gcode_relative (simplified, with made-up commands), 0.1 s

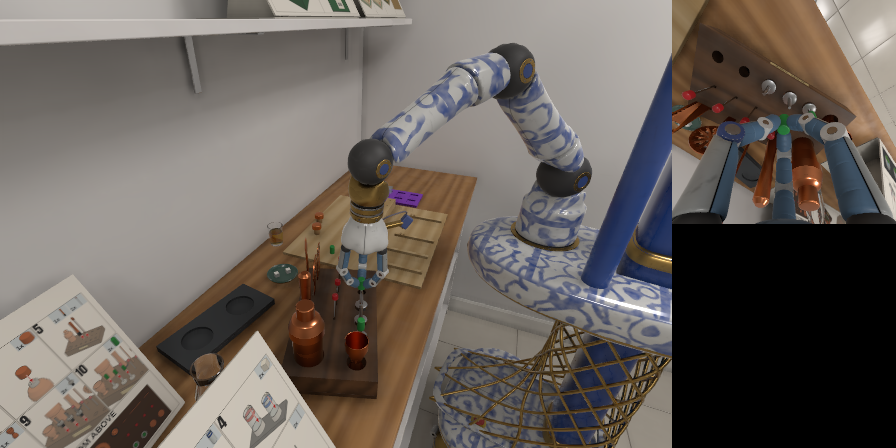R 333 471 163, 5 -2 -100, -49 87 -4, 10, tips 0 -13 146, 11 6 146, -11 6 146. Base. Camera 44 969 616, 50 -71 -49, -82 -57 -1

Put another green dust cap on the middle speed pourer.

G91 G1 X-0.6 Y0.6 Z-6.0 A0.0 B0.0 C0.0 S0.0
